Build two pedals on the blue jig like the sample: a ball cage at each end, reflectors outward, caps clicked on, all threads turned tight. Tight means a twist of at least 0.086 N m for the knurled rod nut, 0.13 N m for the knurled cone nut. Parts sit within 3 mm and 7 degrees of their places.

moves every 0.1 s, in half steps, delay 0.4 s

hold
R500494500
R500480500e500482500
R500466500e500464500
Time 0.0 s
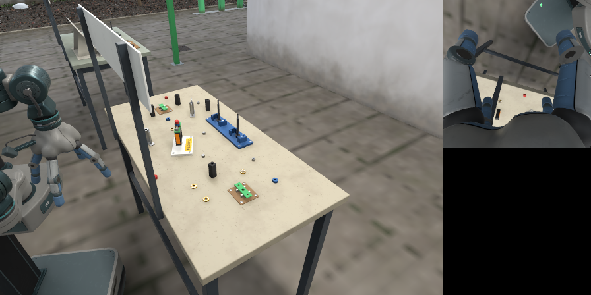C536 R394624390500600500488500599160t500407658i593500658m500593658r407500658e324568385

R500458500e500456500
R500464500e500462500
R500478500e500476500
hold
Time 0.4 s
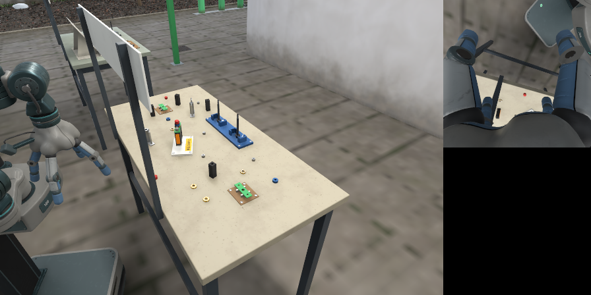C536 R394620390500600500488500599160t500407658i593500658m500593658r407500658e324564385

hold
hold
B501500498
B504500493
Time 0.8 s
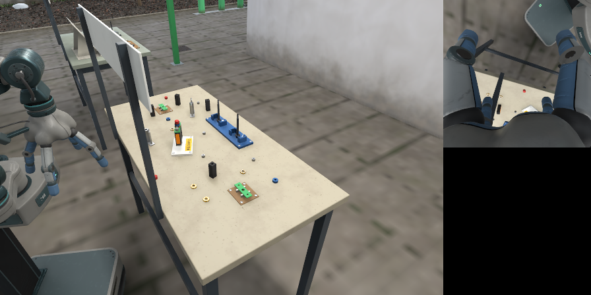C536 R394615390500600500488500599160t500407658i593500658m500593658r407500658e324559385

B509500485
B513500476
B517499469
B521499462
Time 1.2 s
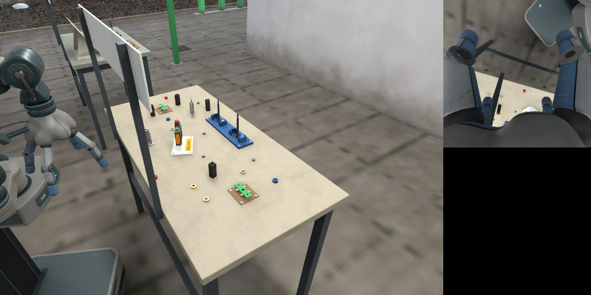C536 R394615390500600500488500599160t500407658i593500658m500593658r407500658e324559385

R500500497 B525499457
B529499452
B533498446
B535498440
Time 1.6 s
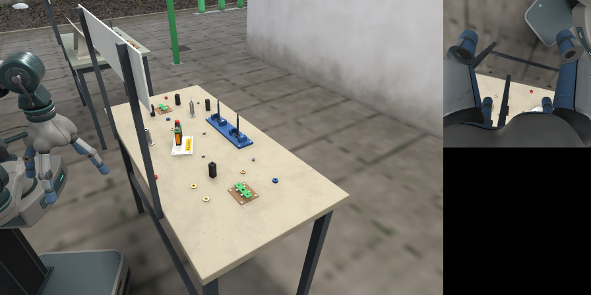C536 R398615383500600500496500600160t500407658i593500658m500593658r407500658e327559384

B538498436
B540497432
B542497427
B544497425
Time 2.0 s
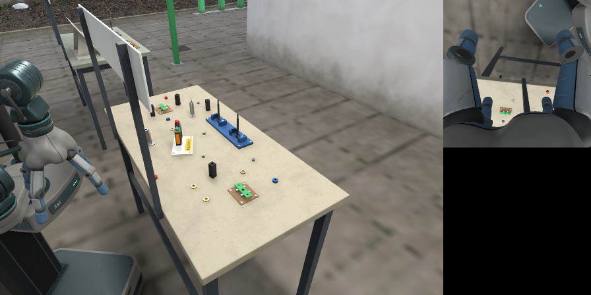C536 R405615365500600500515500599160t500407658i593500658m500593658r407500658e336559378

B546497423
B547496420
B547496419
B547496421
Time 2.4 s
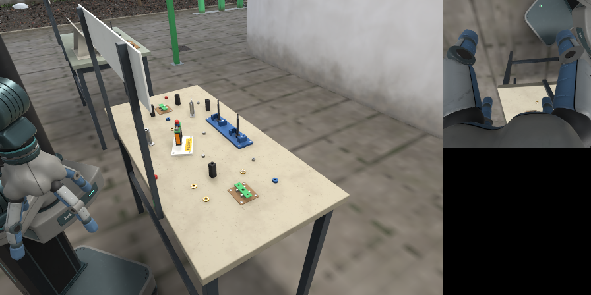C536 R408615345500600500533500594160t500407658i593500658m500593658r407500658e342559373

B547496422
B547496421
R499500499 B546496423
B544496426
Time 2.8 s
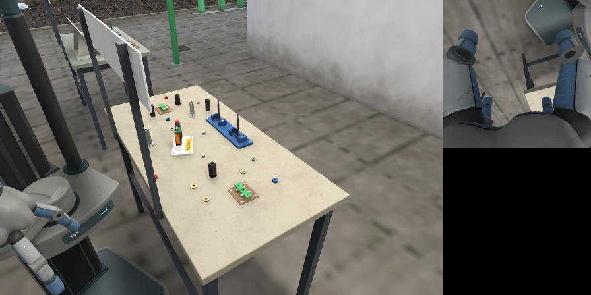C536 R407615315500600500558500581160t500407658i593500658m500593658r407500658e352559359

B542497429
B541497433
B538497436
R500500500 B535497440
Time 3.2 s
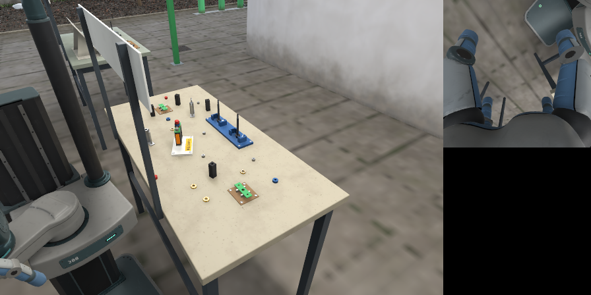C536 R398615291500600500576500564160t500407658i593500658m500593658r407500658e356559347

B532498446
B529498453
B525498458
B521498464
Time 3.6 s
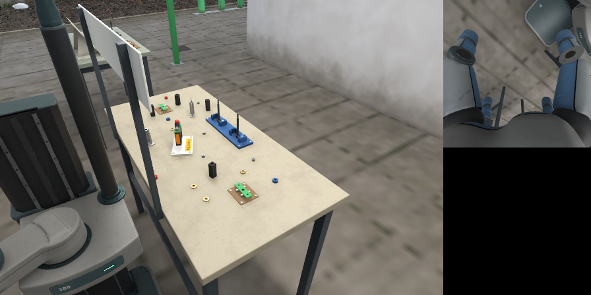C536 R388615274500600500587500549160t500407658i593500658m500593658r407500658e357559338

R501498501 B518499472
B514499479
B509499485
B504499490
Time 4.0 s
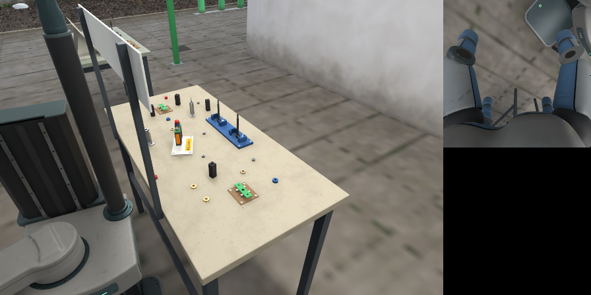C536 R378615262500600500593500536160t500407658i593500658m500593658r407500658e357559330

B502499496
R501500501 B504499501
B508499507
B513499514
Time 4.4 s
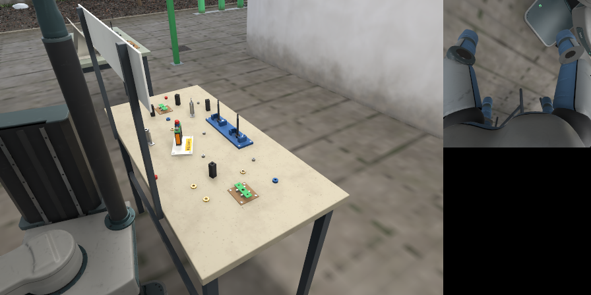C536 R374615258500600500595500531160t500407658i593500658m500593658r407500658e356559326

B518499522
R501500499 B523500530
B528500537
B532501542
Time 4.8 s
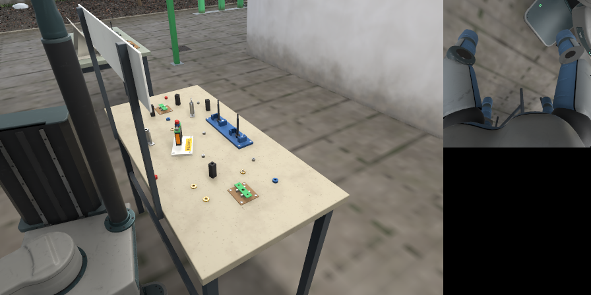C536 R376615254500600500595500531160t500407658i593500658m500593658r407500658e358559322

R501500499 B536501547
B540502552
B545503556
B549503559
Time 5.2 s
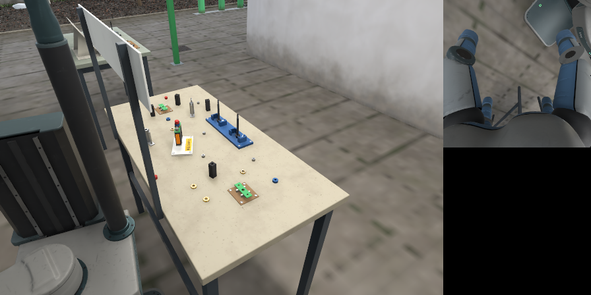C536 R389615243500600500592500539160t500407658i593500658m500593658r407500658e365559309

B552504560
B555505562
R503500500 B558505564
B561505564
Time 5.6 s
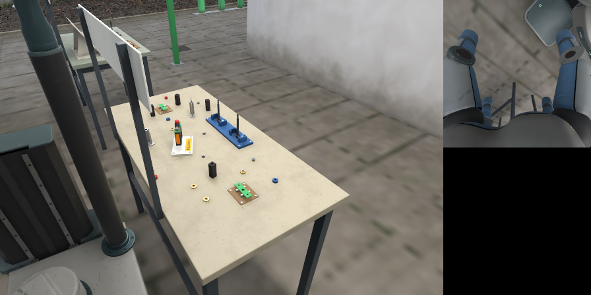C536 R413615226500600500586500552160t500407658i593500658m500593658r407500658e379559288

B564506567
B566506568
B568506567
B569506568
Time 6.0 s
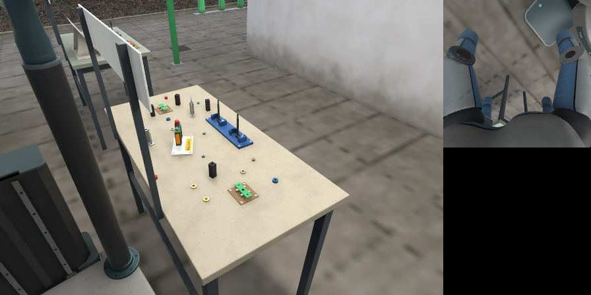C536 R447615210500600500574500567160t500407658i593500658m500593658r407500658e403559265

B571506570
B572506570
B572506570
B573506571
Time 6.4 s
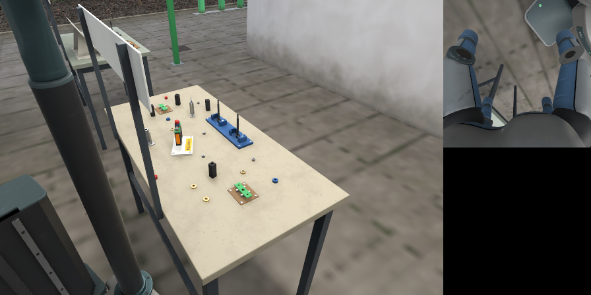C536 R485615201500600500560500580160t500407658i593500658m500593658r407500658e427559248

B573506571
B573506571
B572506571
B571506570
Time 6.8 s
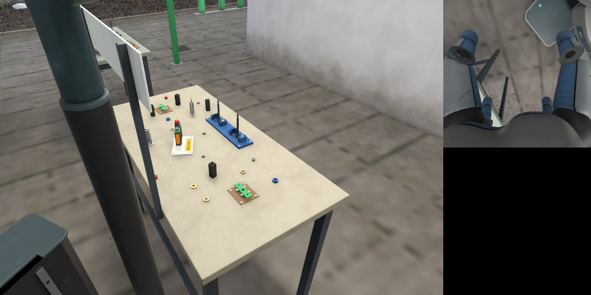C536 R532615199500600500540500592160t500407658i593500658m500593658r407500658e464559231

B570506569
B569506566
B567505563
B564505560
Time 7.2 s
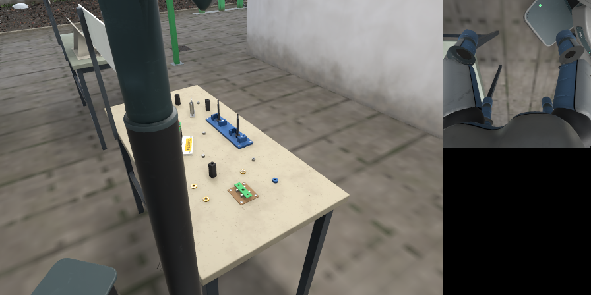C536 R579615207500600500518500598160t500407658i593500658m500593658r407500658e505559223

B562505558
B560504555
B557503550
B553503548
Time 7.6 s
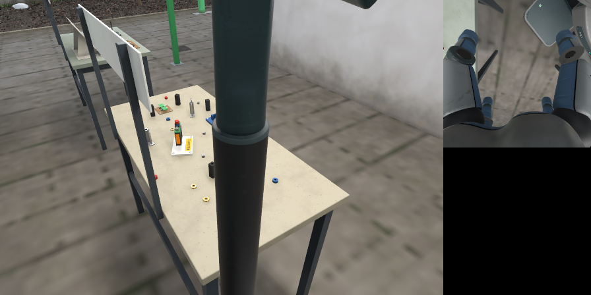C536 R621615226500600500496500600160t500407658i593500658m500593658r407500658e546559225

B550503546
B547502542
B543502537
R499500499 B539501534
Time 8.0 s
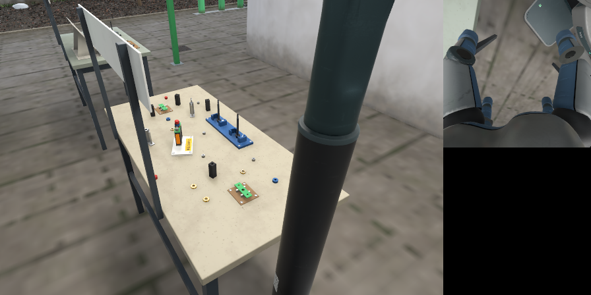C536 R652615249500600500477500597160t500407658i593500658m500593658r407500658e579559234

B535501529
B531501525
B527500522
R499498499 B522500517
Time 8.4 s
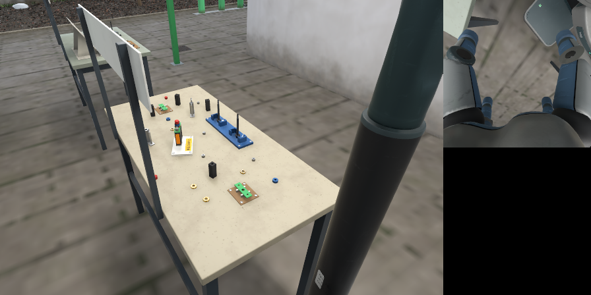C536 R673615271500600500463500593160t500407658i593500658m500593658r407500658e604559246

B517500514
B513500511
R499500499 B508500507
B504500504
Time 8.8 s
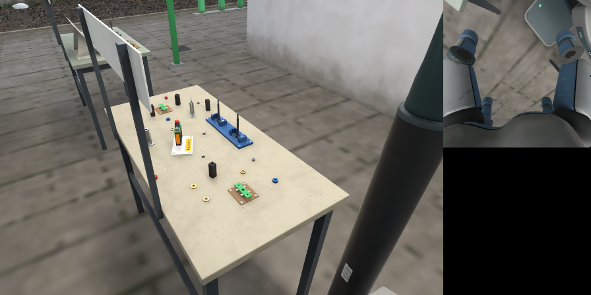C536 R685615285500600500455500589160t500407658i593500658m500593658r407500658e620559255

B502500503
B504500505
B507500508
B511500509
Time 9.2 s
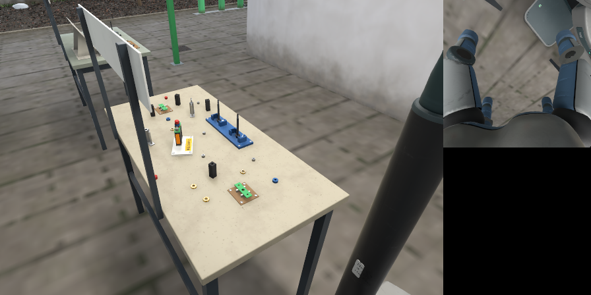C536 R690615290500600500452500588160t500407658i593500658m500593658r407500658e626559260

B514500510
B517500511
B521500513
B524500515
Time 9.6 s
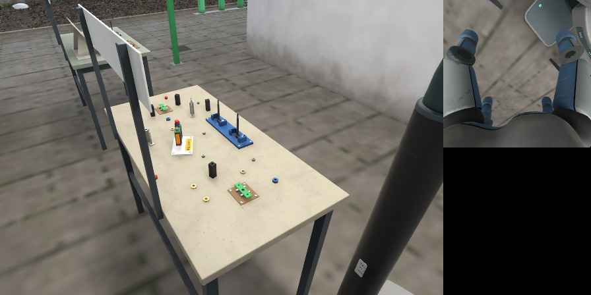C536 R692615294500600500450500587160t500407658i593500658m500593658r407500658e629559262

B527500517
B531500519
B534500522
B536500525
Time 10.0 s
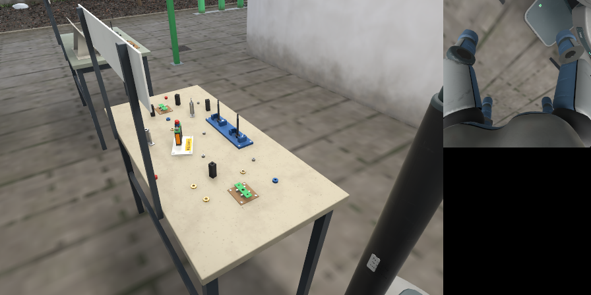C536 R698615302500600500447500585160t500407658i593500658m500593658r407500658e635559267

B539501529
B542501531
B545501532
B548501533
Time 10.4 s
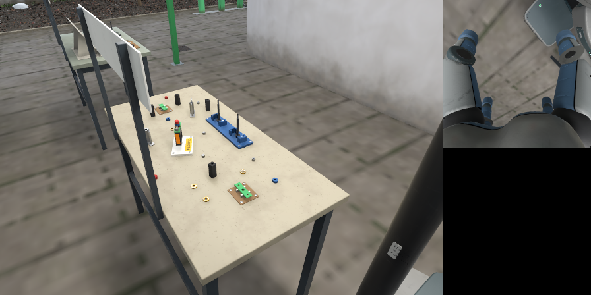C536 R710615319500600500441500581160t500407658i593500658m500593658r407500658e651559280

B551501536
R500500503 B553502538
B555502540
B557502541
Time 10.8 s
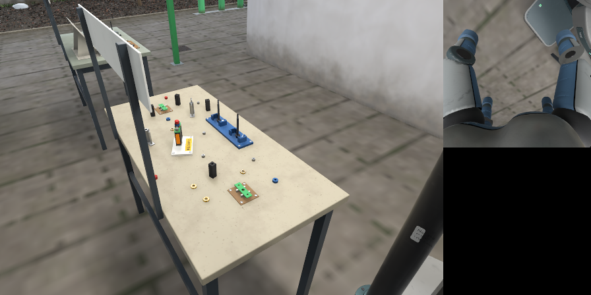C536 R723615341500600500433500574160t500407658i593500658m500593658r407500658e668559297

B559502541
B561502544
B563503545
B565503547
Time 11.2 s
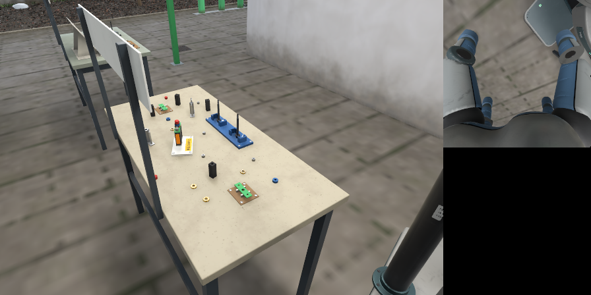C536 R734615367500600500425500567160t500407658i593500658m500593658r407500658e682559314

B567503546
B568503546
B569503549
B570504550
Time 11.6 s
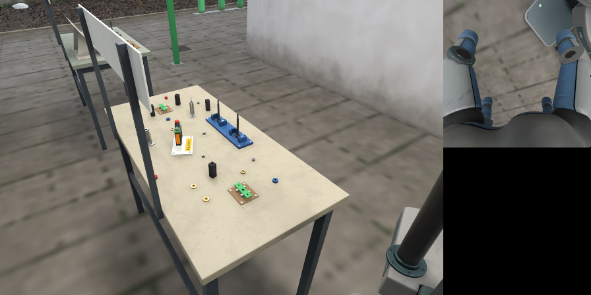C536 R744615402500600500417500556160t500407658i593500658m500593658r407500658e700559341

B571504550
R499500501 B572504549
B573504549
B574504551
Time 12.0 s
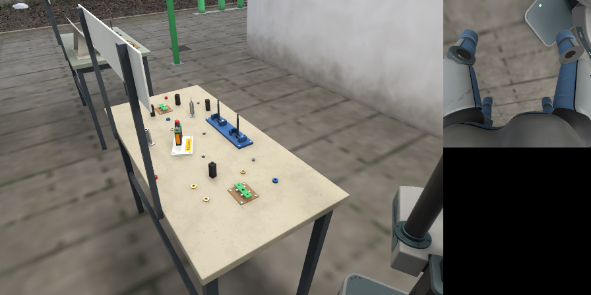C536 R749615441500600500409500543160t500407658i593500658m500593658r407500658e715559374

B574504551
B574504551
B574504551
B574504551
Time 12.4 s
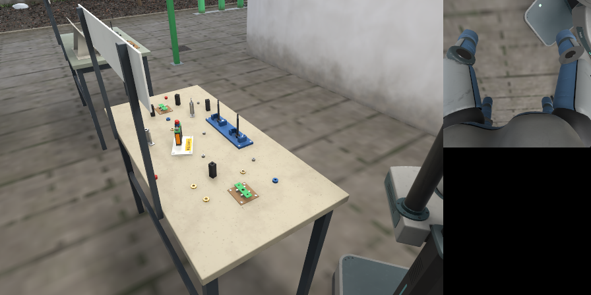C536 R748615488500600500403500525160t500407658i593500658m500593658r407500658e727559421

B574504551
B574504550
B573504549
B572504549
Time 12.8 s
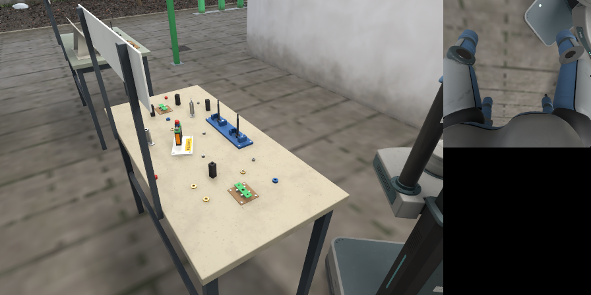C536 R741615525500600500401500511160t500407658i593500658m500593658r407500658e730559451

B572503548
B571503547
B569503547
B568503547
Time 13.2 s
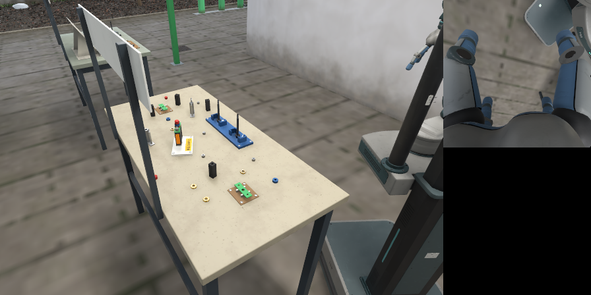C536 R726615566500600500400500495160t500407658i593500658m500593658r407500658e727559491

B567503545
B565503544
B563503543
B562502541
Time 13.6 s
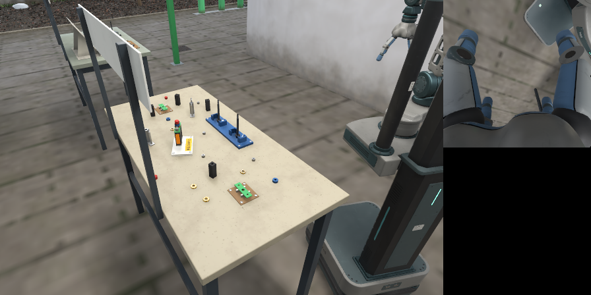C536 R706615602500600500402500479160t500407658i593500658m500593658r407500658e719559528

B560502539
B558502539
B555502539
B553502536
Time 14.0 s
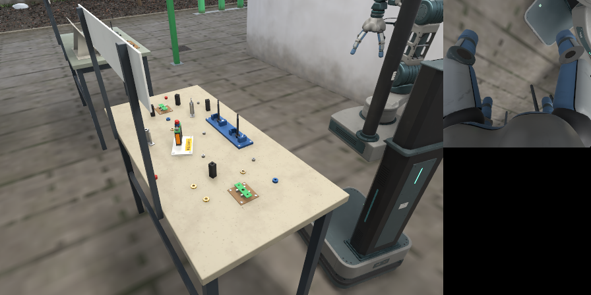C536 R680615635500600500407500464160t500407658i593500658m500593658r407500658e703559568

B551502534
B549502532
B546501530
B543501528
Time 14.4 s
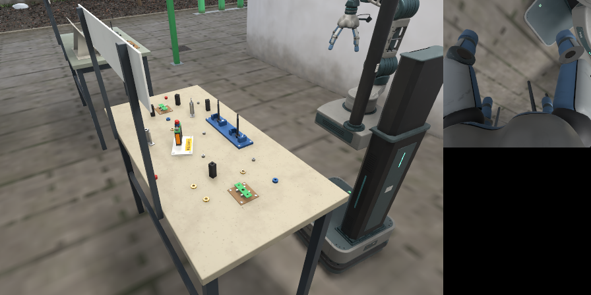C536 R657615657500600500412500452160t500407658i593500658m500593658r407500658e688559594

B540501527
B537501526
B534501523
B531501520
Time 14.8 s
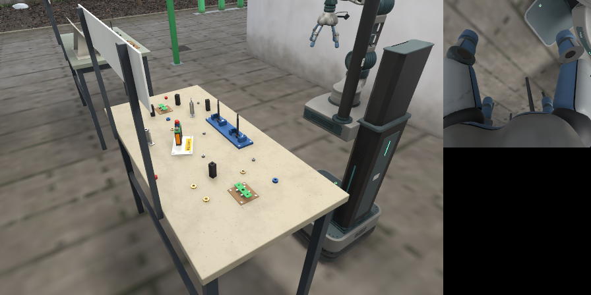C536 R638615672500600500417500445160t500407658i593500658m500593658r407500658e676559609

B528501518
R503500500 B525500515
B522500513
B519500512
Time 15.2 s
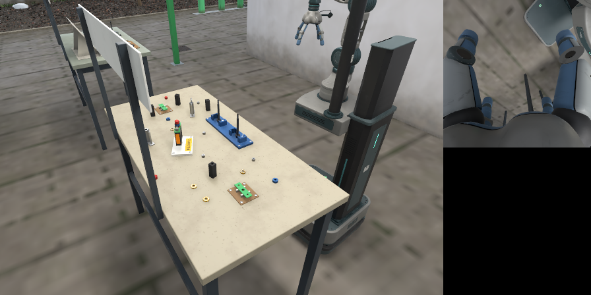C536 R620615683500600500422500438160t500407658i593500658m500593658r407500658e663559624

B515500512
B512500509
B509500507
B505500505
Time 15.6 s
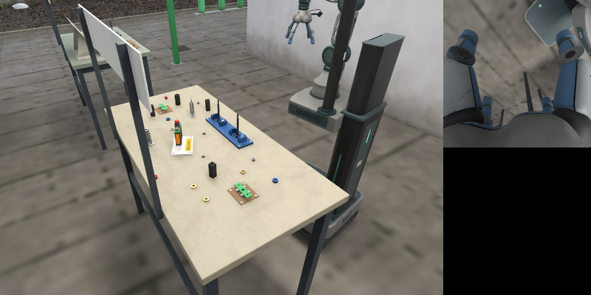C536 R608615691500600500425500434160t500407658i593500658m500593658r407500658e651559635

B502500504
B501500507
B502500514
B503500523
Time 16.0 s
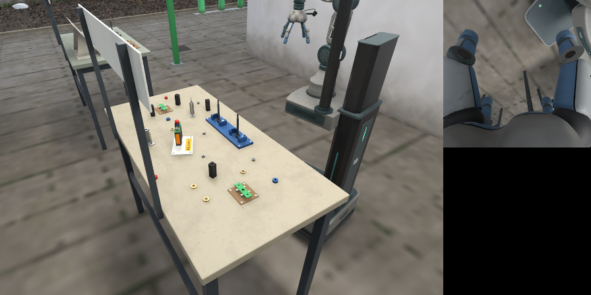C536 R603615693500600500426500433160t500407658i593500658m500593658r407500658e648559638

R497500500 B504500531
B506500538
B507500546
B508501552
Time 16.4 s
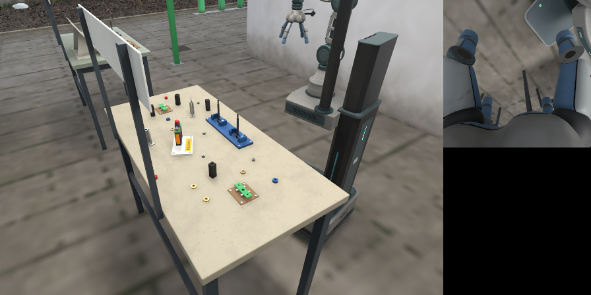C536 R600615693500600500428500431160t500407658i593500658m500593658r407500658e647559639

B509501558
R499498499 B510501563
B511501568
B511501572
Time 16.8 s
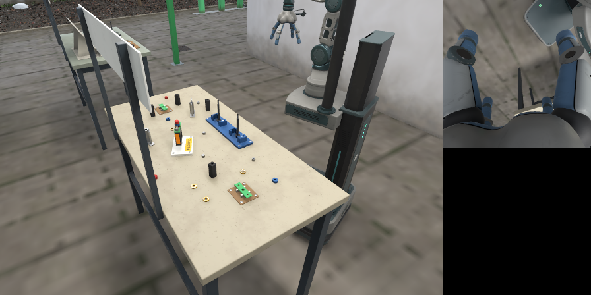C536 R585615689500600500437500422160t500407658i593500658m500593658r407500658e640559642

B512501575
B512501577
B512501579
B512501579
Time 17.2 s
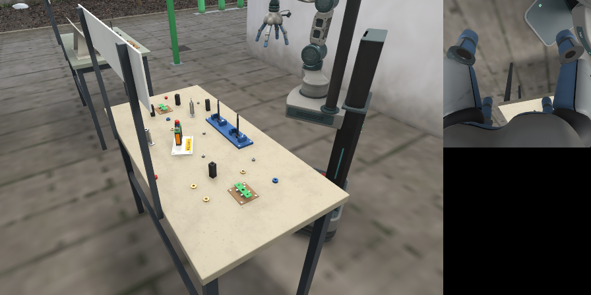C536 R564615679500600500455500411160t500407658i593500658m500593658r407500658e627559644

B512501579
B512501577
B512501575
B511501571
